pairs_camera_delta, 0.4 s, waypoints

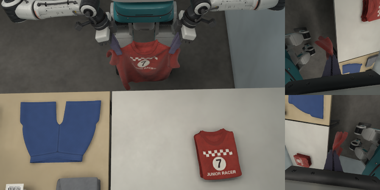R -102 -190 1112, 32 47 82, 1 -87 50, 3. L 128 -196 1113, -29 49 82, 6 87 -50, 3. Base. Camera 1246, -1 -29 -96

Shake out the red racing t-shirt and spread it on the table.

R: position x=+1 y=+32 z=+56 rotation rx=+4.2 ry=-0.1 rz=-0.6 grip=-2 | L: position x=+1 y=+32 z=+56 rotation rx=+4.3 ry=+0.2 rz=+0.5 grip=-2 | base forward=+0 left=+0 turn_left=+0.0
